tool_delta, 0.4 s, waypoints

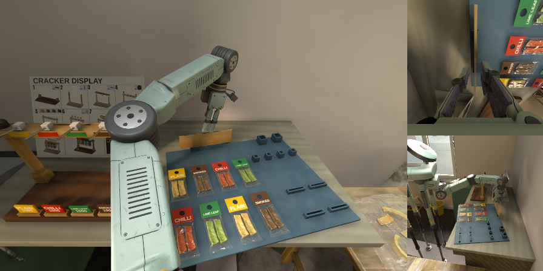R 15 368 573, -20 98 -5, 22 -1 -97, 25. Base. Head -20 36. Camera 494, 0 59 81, 100 0 0

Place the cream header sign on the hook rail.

R511501553500500501500 B500500500 E499500
